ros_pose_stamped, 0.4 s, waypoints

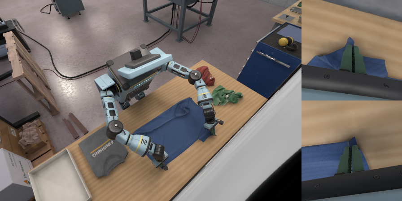R 658 -233 35, 16 0 -99, 0 -100 0, 4. L 743 248 49, 50 2 -87, 1 -100 -1, 3. Base. Camera 864 -454 1207, -48 36 -80, 63 78 -3
right_pose: {position: {x: 0.6581, y: -0.2334, z: 0.0350}, orientation: {x: -0.997, y: 0.000, z: -0.080, w: 0.002}}
right_gripper: {position: 0.0043}
left_pose: {position: {x: 0.7433, y: 0.2477, z: 0.0491}, orientation: {x: -0.967, y: -0.003, z: -0.256, w: 0.007}}
left_gripper: {position: 0.0029}
base: {forward: 0.0000, left: 0.0000, turn_left: 0.000}

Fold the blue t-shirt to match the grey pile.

right_pose: {position: {x: 0.6333, y: -0.2339, z: 0.0550}, orientation: {x: -0.995, y: 0.000, z: -0.103, w: 0.001}}
right_gripper: {position: 0.0000}
left_pose: {position: {x: 0.6936, y: 0.2469, z: 0.0940}, orientation: {x: -0.977, y: -0.004, z: -0.215, w: 0.006}}
left_gripper: {position: 0.0000}
base: {forward: -0.0005, left: 0.0000, turn_left: 0.000}
